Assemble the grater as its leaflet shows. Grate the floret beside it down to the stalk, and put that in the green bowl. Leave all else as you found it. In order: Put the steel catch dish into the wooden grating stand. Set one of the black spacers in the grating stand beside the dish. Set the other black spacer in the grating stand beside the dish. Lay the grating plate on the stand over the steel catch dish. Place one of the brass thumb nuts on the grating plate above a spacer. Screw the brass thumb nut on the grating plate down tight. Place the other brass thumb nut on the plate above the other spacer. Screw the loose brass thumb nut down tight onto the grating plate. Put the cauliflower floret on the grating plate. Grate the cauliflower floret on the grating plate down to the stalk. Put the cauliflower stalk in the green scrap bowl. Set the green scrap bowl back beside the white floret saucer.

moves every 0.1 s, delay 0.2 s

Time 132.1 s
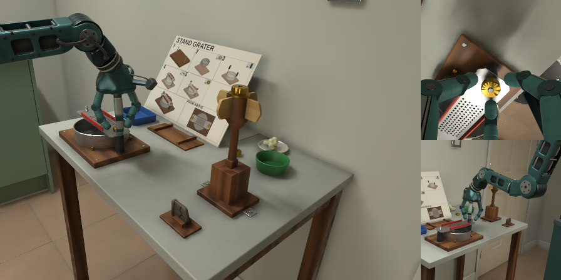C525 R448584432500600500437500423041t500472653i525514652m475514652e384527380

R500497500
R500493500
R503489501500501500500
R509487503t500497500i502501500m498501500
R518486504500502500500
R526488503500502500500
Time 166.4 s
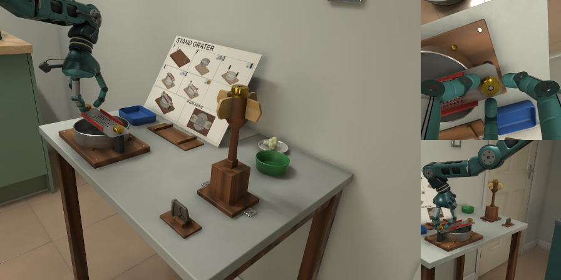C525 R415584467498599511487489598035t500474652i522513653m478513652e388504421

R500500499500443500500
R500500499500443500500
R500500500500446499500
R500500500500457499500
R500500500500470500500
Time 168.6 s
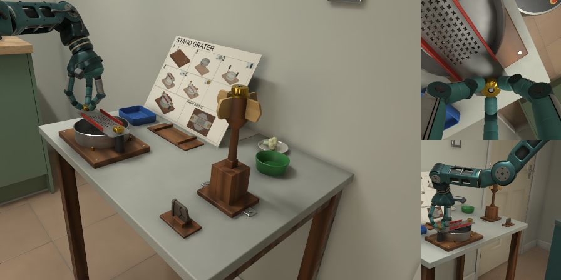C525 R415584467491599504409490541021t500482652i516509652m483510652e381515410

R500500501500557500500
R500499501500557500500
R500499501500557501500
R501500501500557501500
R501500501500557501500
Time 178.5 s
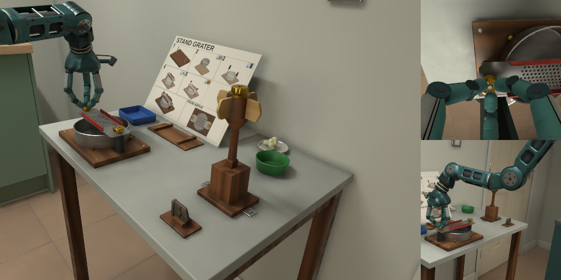C525 R414583467500599489503489401012t500486649i512507651m488507651e383521399

R501504500500516499500
R501505500500507499500
hold
hold
Rt500517491i476486482
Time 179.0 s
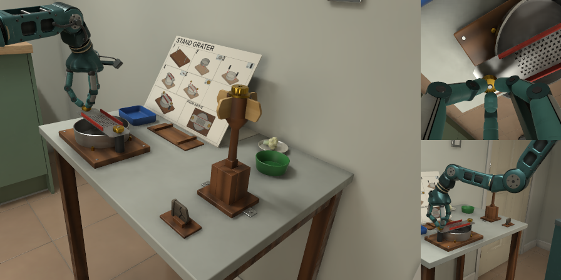C525 R414583467497599490476490403012t500486649i513507651m488507651e381521398

Rt500510495i483490489m517490488
Rt500497500i499499497m501499497
Rt500487503i511506501m489506501
Rt500485504i513507502m487507502
Rt500482505i513507503m486508503
R501502500t500490502i505503501m494503501
Rt500499500m499501500
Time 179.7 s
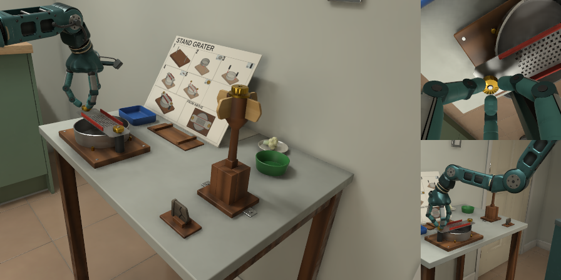C525 R414583467497599490475490404029t500478651i520511651m480511651e381522398

hold
Rt500503500
hold
Rt500501500
hold
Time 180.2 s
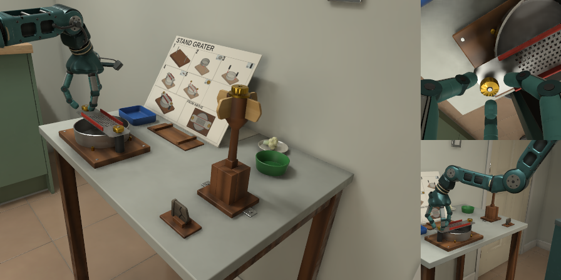C525 R415584467497599490475490404041t500471653i525514652m475514652e381522398

R500499500
R500496500
R501493499
R504489496500501500500
R508486491501502500500t500497500i502501500m498501500
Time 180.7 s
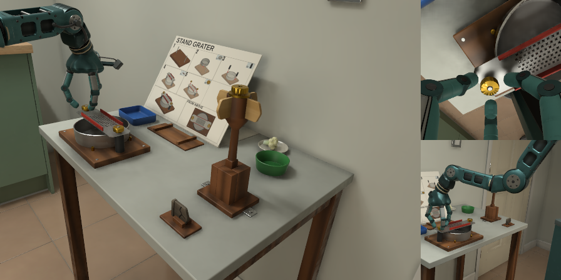C525 R415582467498599490475490404041t500472653i525514652m475514652e381522398

R515484484502503499500t500493500i505503500m495503500
R523485476503504498500
R532488466504506497500
R539491459504507496500
R545495454505508496500
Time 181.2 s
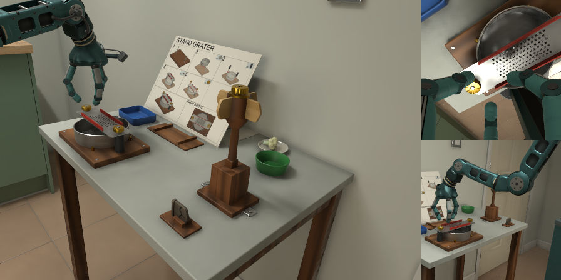C525 R424575458500600495469495405052t500465653i529517652m470517653e381524390

R547497452506508496500
R546498452506508497500
R543497455505508497500
R536498462505507497500
R529498470504506497500
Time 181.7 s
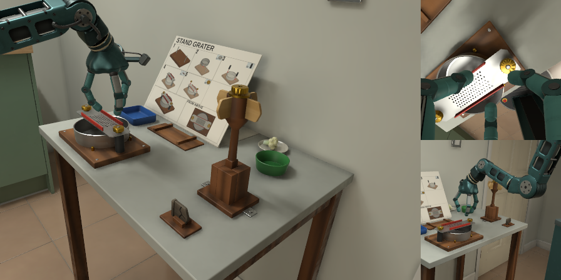C525 R447573434505600505456506411053t500465653i530517652m470517653e383527379

R520499479502504498500
R513499487501502499500
R506500494
hold
hold
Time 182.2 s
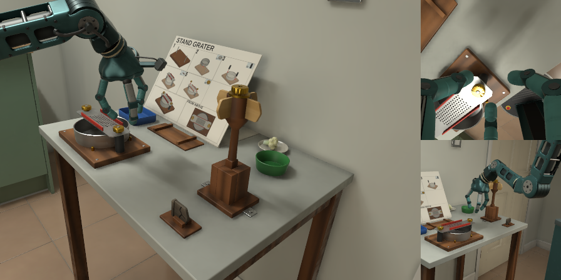C525 R457573425508599509450512414053t500465653i530517652m470517653e385527376

hold
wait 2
B505500500
B515500500
B527500500
B537500500
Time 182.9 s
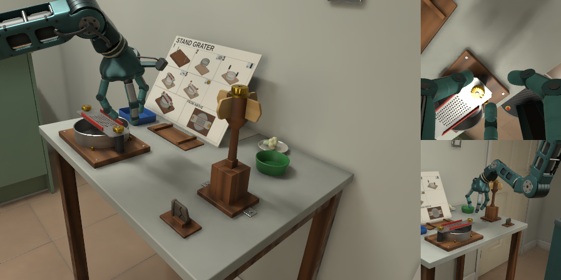C525 R458572425509599509450512414053t500465653i530517652m470517653e387527376

B547500500
B555500501
B562500501
B567500501
B570500500
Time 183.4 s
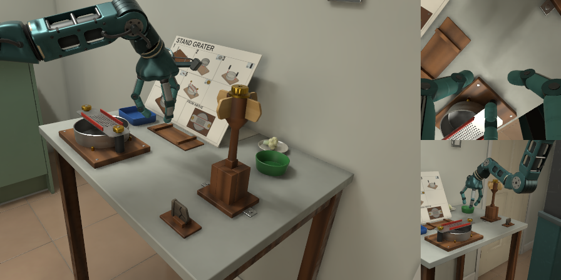C525 R479573432508599509451512414053t500465653i530517652m470517653e404527382

B571500500
B571500500
B569500501
B565500501
B559500501
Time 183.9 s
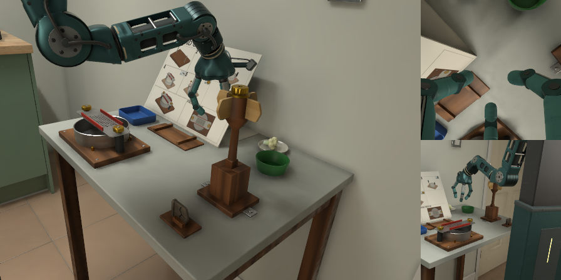C525 R513573444508599509451512414053t500465653i530517652m470517653e437527394

B552500500
B543500500
B533500500
B522500500
B511500500
